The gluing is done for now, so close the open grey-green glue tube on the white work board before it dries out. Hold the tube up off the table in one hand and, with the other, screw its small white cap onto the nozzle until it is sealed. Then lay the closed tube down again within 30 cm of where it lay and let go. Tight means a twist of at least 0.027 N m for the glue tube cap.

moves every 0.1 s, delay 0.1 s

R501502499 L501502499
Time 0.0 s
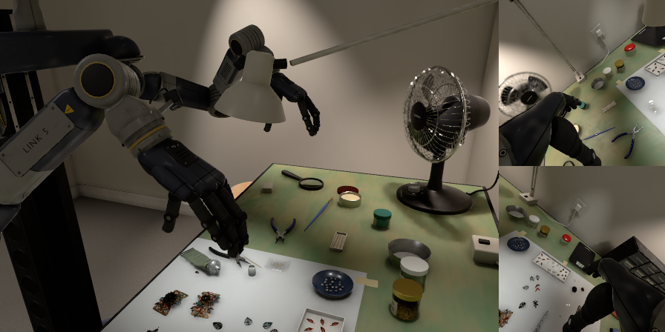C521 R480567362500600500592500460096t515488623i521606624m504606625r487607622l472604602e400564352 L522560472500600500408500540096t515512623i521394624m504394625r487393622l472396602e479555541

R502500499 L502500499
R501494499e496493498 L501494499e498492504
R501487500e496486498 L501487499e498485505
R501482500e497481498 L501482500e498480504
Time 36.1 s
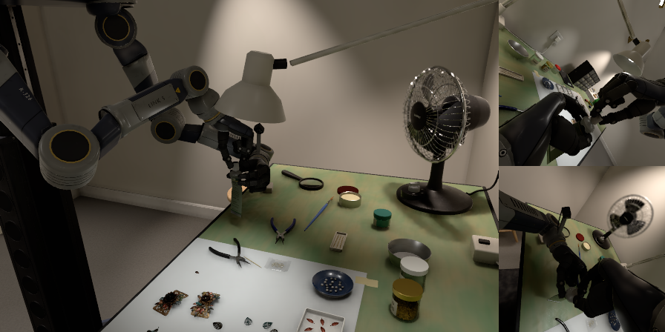C521 R488580469498600497590503544005t515532624i516560625m507544567r490542560l478540555e423550397 L488590469429495430430500571026t515475624i524434625m506434625r490457556l478458551e438568521

hold
L501502498
hold
hold
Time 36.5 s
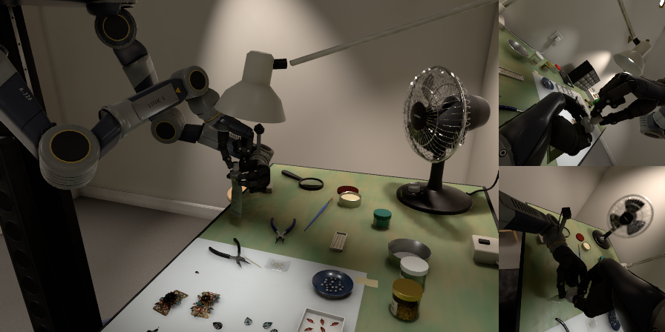C521 R488580469498600497590503544005t516532624i516560625m507544567r490542560l478540555e423550397 L488590469429495430430500571026t515475624i524434625m506434625r490457556l478458551e438568521

hold
Ri501496499m500500501r500500501l500500501
Rt500496500i500504500m500500502r500500502l500500502
Rt498495500i501505500m500500503r500500503
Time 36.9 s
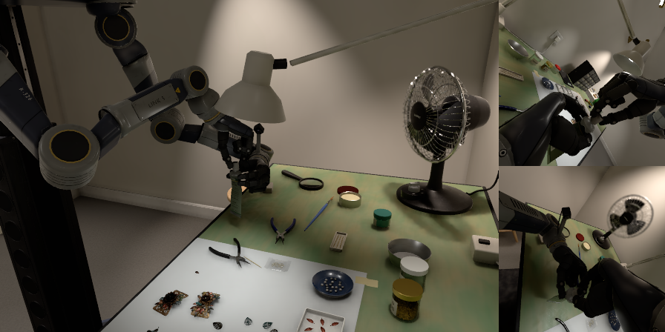C521 R488580469498600497590503544005t516532624i516560625m507544568r490542561l478540555e423550397 L488590469429495430430500571026t515475624i524434625m506434625r490457556l478458551e438568521

Rt494497500i505503500m500500503l500500502
Rt490501500i510499500m500500503r500500502l501500502
Rt488505500i512495500r500500502
Rt492507500i508494500m500500502l500500502
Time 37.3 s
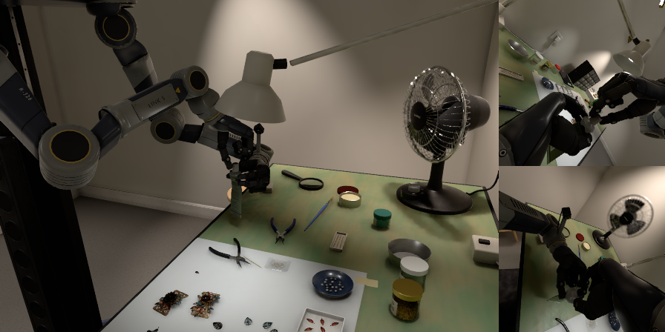C521 R488580469498600497590503544009t508529624i523563626m507543572r490542564l478540558e423550397 L488590469429495430430500571026t515475624i524434625m506434625r490457556l478458551e438568521

Rt498508500i501493499r500500502
Rt505510499i496491498
Rt508510498i494490497m500501501
Rt508505499i496494498
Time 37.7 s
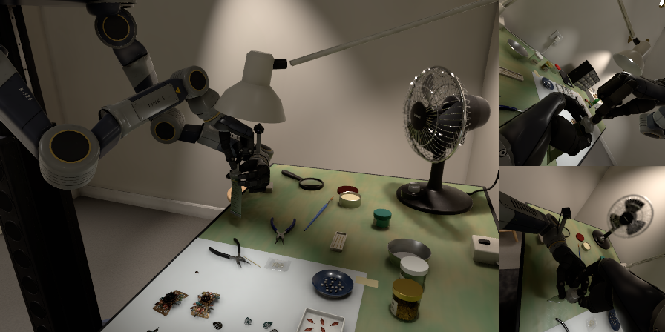C521 R488580469498600497590503544000t504538624i526554625m507543573r490542566l478540559e423550397 L488590469429495430430500571026t515475624i523434625m506434626r490457556l478458551e438568521

Rt508504499
Rt508504499i497495498m500500501r500500501l501500501
Rt508505499i496495498
Rt509506498i495495497
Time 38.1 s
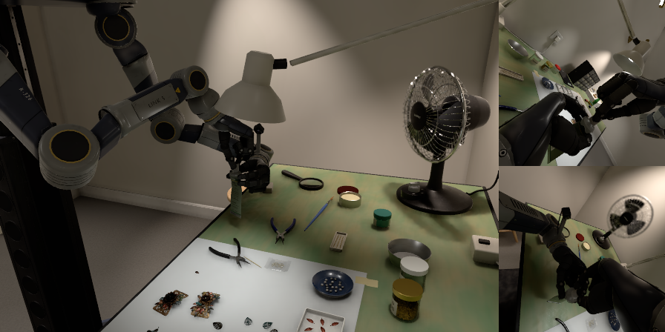C521 R488580469498600497590503544000t507536624i524555625m507544574r490541566l478540560e423550397 L488590469429495430430500571026t515475624i523434625m506434626r490457556l478458551e438568521

Rt509507497i495494497
Rt509508497i496493497 L502502499
Rt508509497
Rt507510497i499492498
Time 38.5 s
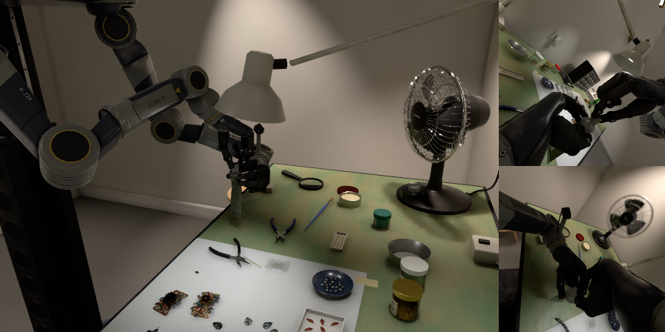C521 R488580469498600497590503544004t513533624i517558625m507544574r490542567l479540560e423550397 L488590469429495430430500571026t514475624i523434625m506434626r490457556l478458551e438568521

Rt503499500i499502500
Rt501495500i499505500
R500502499t500494500i499505500
Rt497496500i503504500
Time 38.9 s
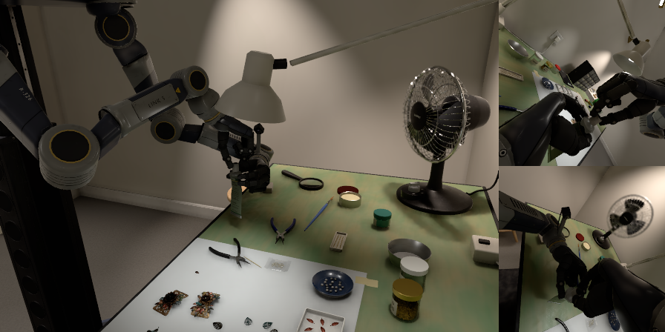C521 R488580469498600497590503544008t517530624i515562625m507544575r490542567l479540560e423550397 L488590469429495430430500571026t514475624i523434625m506434626r490457556l478458551e438568521

Rt491500500i508500500
Rt487504500i512496500
Rt488507500i511494500
Rt495508500i505493500
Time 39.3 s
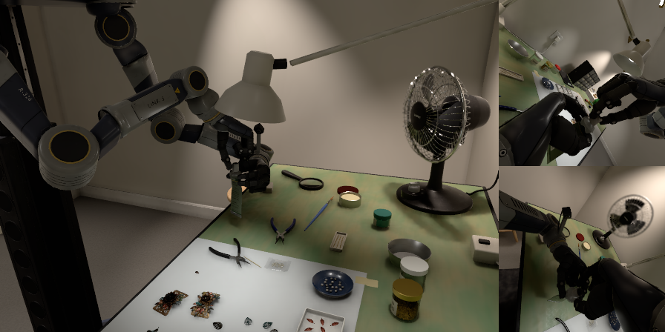C521 R488580469498600497590503544008t506530624i525562626m507544575r490542567l479540560e423551397 L488590469429495430430500571026t515475624i523434625m506434626r490457556l478458551e438568521

Rt502509499i498492498
Rt507510499i494490497 Lt503483496m500510496
Rt509506500
Rt508505500
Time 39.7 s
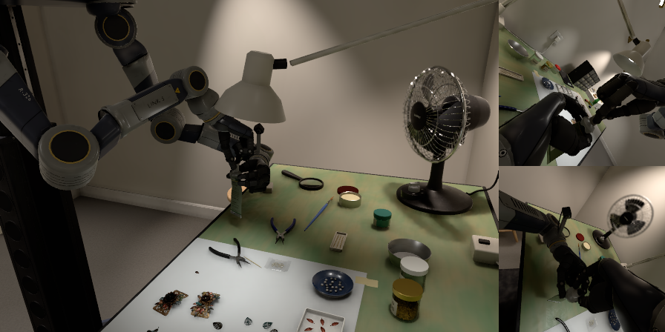C521 R488580469498600497590503544000t505538624i525554625m507544575r490542567l479540560e423551397 L488590469429495430430499571026t515475624i523434625m507435625r490457556l478458551e438568521

Rt508505499i497495498
Rt508506498i496495498
Rt509506498i496495498
Rt509507497i495494497
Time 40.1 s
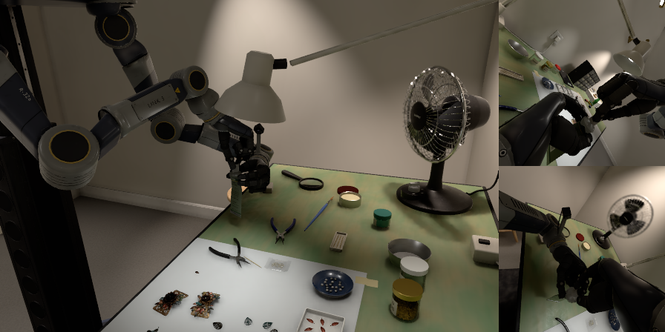C521 R488580469498600497590503544000t508535625i523556625m507544575r490542567l479540560e423550397 L488590469429495430430499571026t515475624i523434625m507435625r490457556l478458551e438568521

Rt509508497i496493497
Rt508509497i496492497
Rt507509497
Rt503499500i498501500
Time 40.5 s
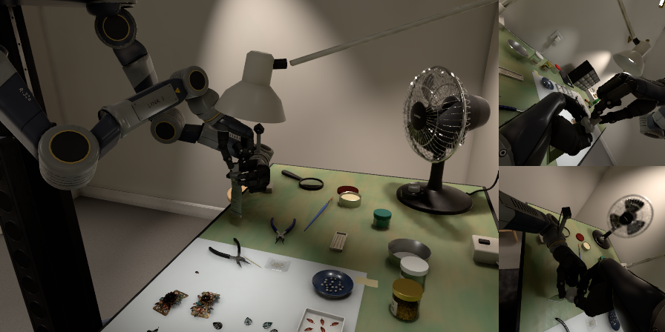C521 R488580469498600497590503544004t514533624i517559625m507544575r490542567l479540560e423551397 L488590469429495430430500571026t515475624i523434625m507435625r490457556l478458551e438568521

Rt502497500i499504500
Rt501495500i499506500
Rt499496500i501504500
Rt493498500i506502500
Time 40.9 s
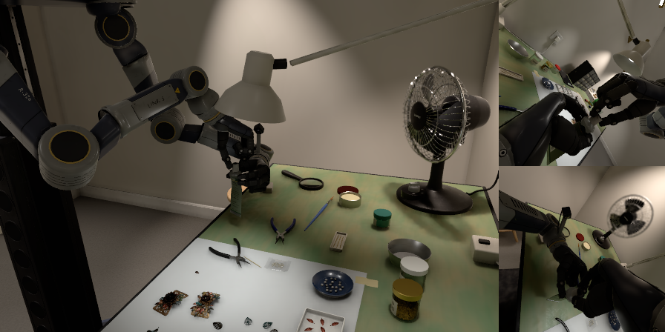C521 R488580469498600497590503544010t517529624i515563625m507544575r490542567l479540560e423551397 L488590469429495430430500571026t516476624i523435625m507435625r490457556l478458551e438568521

Rt488502500i511497500
Rt486506500i512494500
Rt492507500i508493500
Rt500509499i501492499
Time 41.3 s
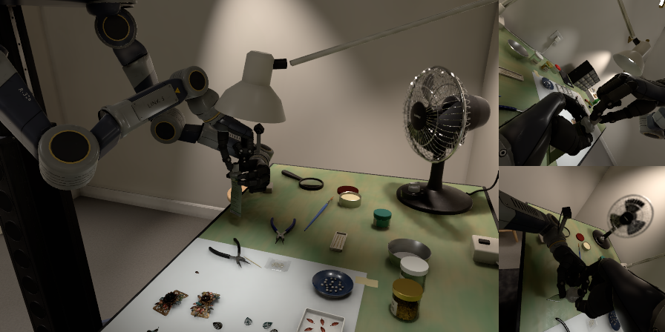C521 R488580469498600497590503544006t503531625i528560626m507544575r490542567l479540560e423551397 L488590469429495430430500571026t516476624i523435625m507435625r490457556l478458551e438568521

Rt506510499i495490498
Rt508510498i494490497
Rt508505499i496494498
Ri497495498
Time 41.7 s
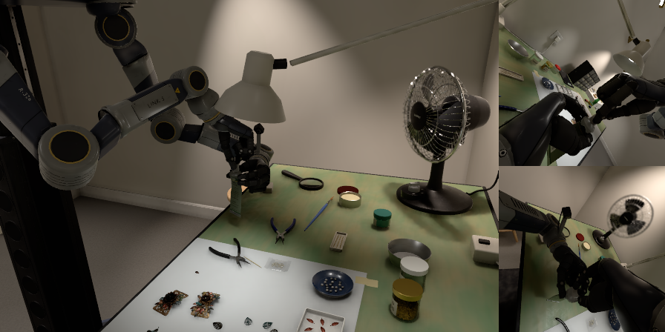C521 R488580469498600497590503544000t505538624i525554625m507544575r490542567l479540560e423551397 L488590469429495430430500571026t516476624i523435625m507435625r490457556l478458551e438568521

Rt508505499i496495498
Rt509505498i496495497
Rt509506498i495494497
Rt509507498
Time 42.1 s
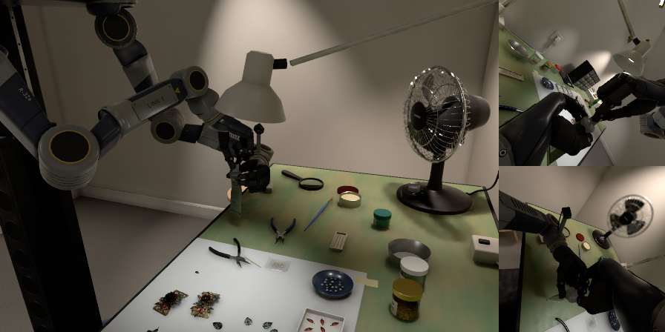C521 R488580469498600497590503544001t509534624i522557625m507544575r490542567l479540560e423551397 L488590469429495430430500571026t516476624i523435625m507435625r490457556l478458551e438568521

Rt509508497i496493497
hold
Rt507510497
Rt502498500i499503500
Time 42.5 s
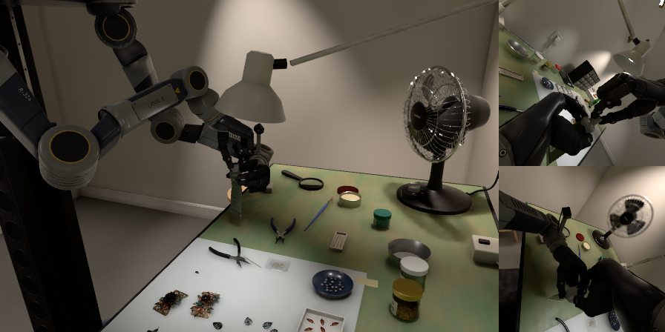C521 R488580469498600497590503544004t516533624i517559625m507544575r490542567l479540560e423551397 L488590469429495430430500571026t516476624i523434625m507435625r490457556l478458551e438568521

Rt501495500i499505500
R501502499t499495500i499505500
Rt495497500i503503500
Rt489501500i509499500
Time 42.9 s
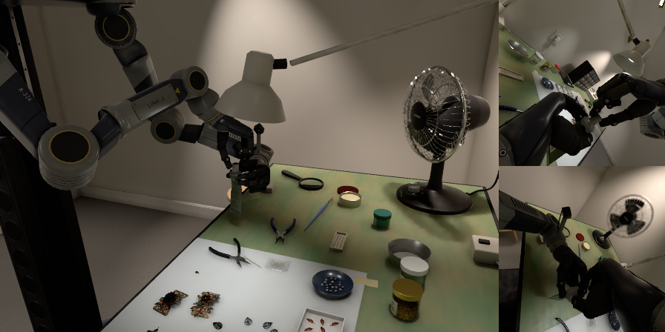C521 R488580469498600497590503544010t517528624i516564625m507544575r490542567l479540560e423551397 L488590469429495430430500571026t516476624i523434625m507435625r490457556l478458551e438568521

Rt486504500i512496500
Rt490507500i510494500
Rt496508500i503493500
Rt504509499i498491498
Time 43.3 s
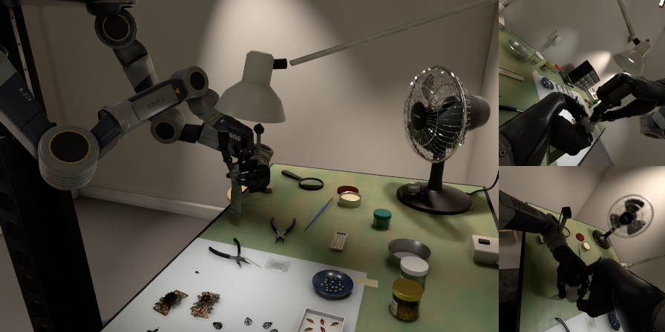C521 R488580469498600497590503544004t503533624i528559626m507544575r490542567l479540560e423551397 L488590469429495430430500571026t516476624i523434625m507435625r490457556l478458551e438568521

Rt508510499i495489497 Lt500483496i500507498m499509497
Rt509506499i496493498
Ri496495498
Ri496495498
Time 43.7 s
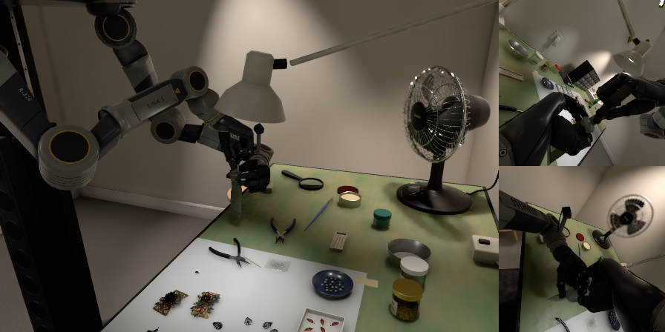C521 R488580469498600497590503544000t506537624i526555625m507544575r490542567l479540560e423551397 L488590469429495430430499571026t515475624i524435625m506435625r490457556l478458551e438568521

Rt508505498i496494497
Rt508506498i495494497
Rt509507497i495494497
Rt509508497i495493497
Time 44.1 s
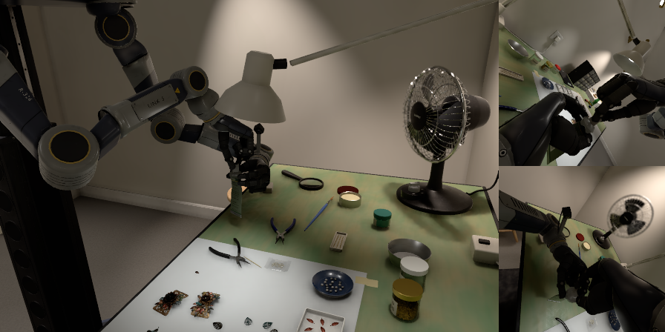C521 R488580469498600497590503544002t510534624i521557625m507544575r490542567l479540560e423551397 L488590469429495430430499571026t515475624i524435625m506435625r490457556l478458551e438568521

Rt508509497
Rt506509497
Rt502499500i499501500
Rt501496500i499504500 Lt502483495i499506498
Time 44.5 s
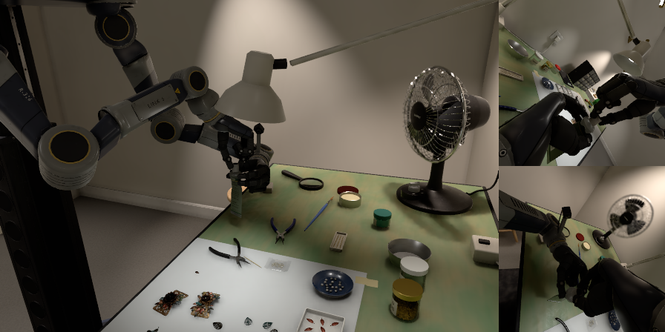C521 R488580468498600497590503544004t517533624i516559625m507544575r490542567l479540560e423551397 L488590469429495430430500571026t515475624i524435625m506435625r490457556l478458551e438568521

Rt501495500i499505500
Rt497496500i501504500
Rt492499500i507501500
Rt486503500i511497500
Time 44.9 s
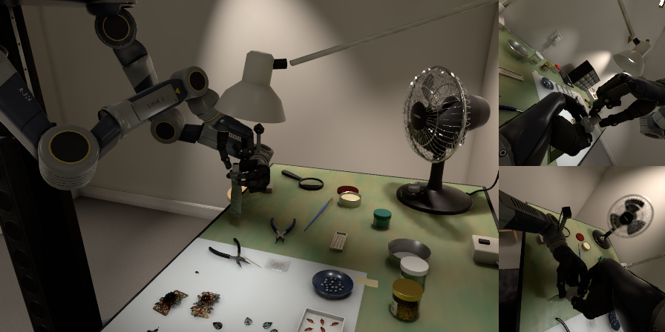C521 R488580469498600497590503544011t516528624i516564625m507544575r490542567l479540560e423551397 L488590469429495430430500571026t515475624i524434625m506435625r490457556l478458551e438568521

Rt487506500i512494500
Rt493507500i506493500
Rt502509500i500492499
Rt508510499i495490498
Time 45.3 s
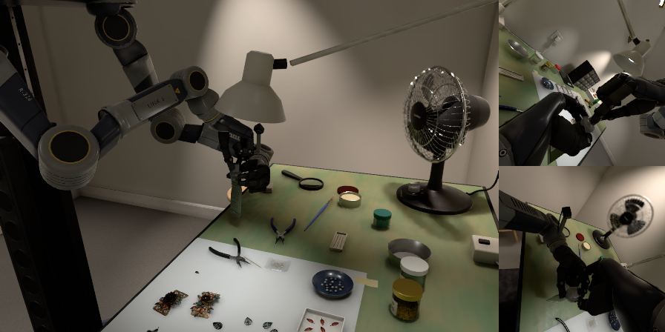C521 R488580469498600497590503544002t502534625i529558626m507544575r490542567l479540560e423551397 L488590469429495430430500571026t515475624i524434625m506435625r490457556l478458551e438568521

Rt508510498i494490497
Rt508505499i496494498
Ri496495497
Rt508504499i496495497
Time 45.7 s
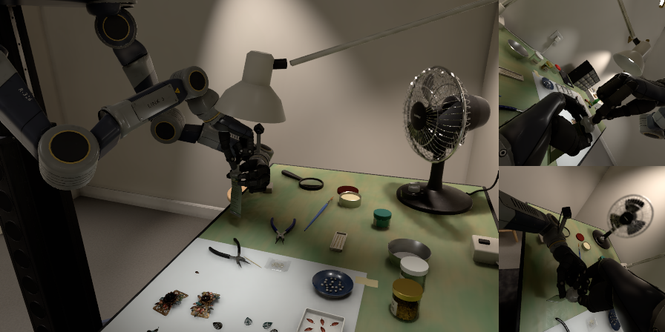C521 R488580469498600497590503544000t506537624i525555626m507544575r490542567l479540560e423551397 L488590469429495430430499571026t515475624i524434625m506435625r490457556l478458551e438568521

R501502499t509505498i496494497
Ri496494497
Rt509507497i496493497
Rt509508497i496493497 Lt502483496m499510496
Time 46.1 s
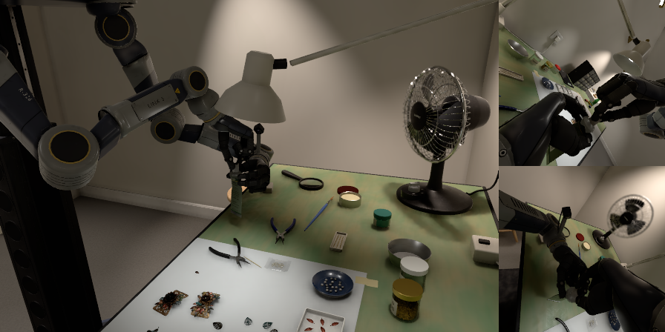C521 R488580469498600497590503544002t510534624i521558625m507544575r490542567l479540560e423551397 L488590469429495430430500571026t515475624i524434625m506435625r490457556l478458551e438568521

hold
hold
Rt502497500i498503500
Rt501494500i498506500
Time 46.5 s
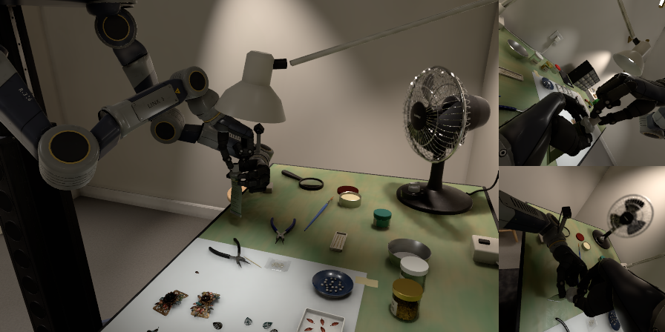C521 R488580468498600497590503544004t516533624i516559625m507544575r490542567l479540560e423551397 L488590469429495430430500571026t515476624i524434625m506435625r490457556l478458551e438568521

Rt499495500i499505500
Rt494497500i505503500
R502502499t489502500i510498500
Rt487505500i513495500
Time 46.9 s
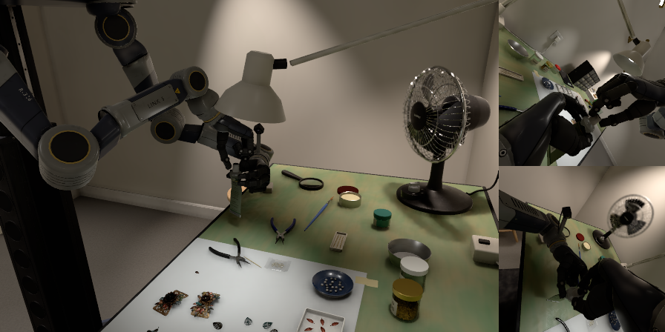C521 R488580469498600497590503544012t513528624i518564625m507544575r490542567l479540560e423551397 L488590469429495430430500571026t516475624i524434625m506435625r490457556l478458551e438568521

Rt491507500i509493500
Rt498508500i502492500
Rt505510499i496490498
Rt508510499i494490497
